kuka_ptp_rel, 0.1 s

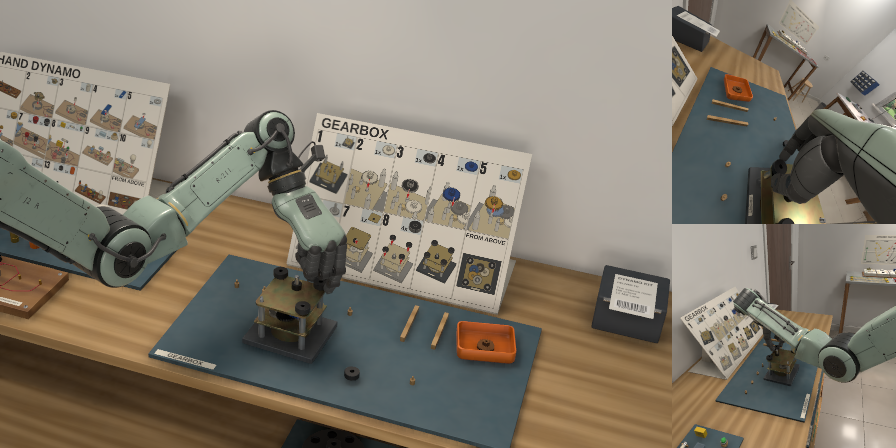R joints 27 35 73 -41 -110 86, 553 -386 980, -1 -2 -100, -60 -80 2, 12, tips 18 35 148, 21 79 150, 8 54 76, -14 51 68. Torso joints 735. Camera -777 -711 1944, 83 19 -53, 25 -97 4

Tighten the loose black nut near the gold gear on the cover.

PTP_REL {A1 -0.05, A2 -0.67, A3 1.34, A4 -0.03, A5 0.67, A6 -1.75}
GRIP(15.6)
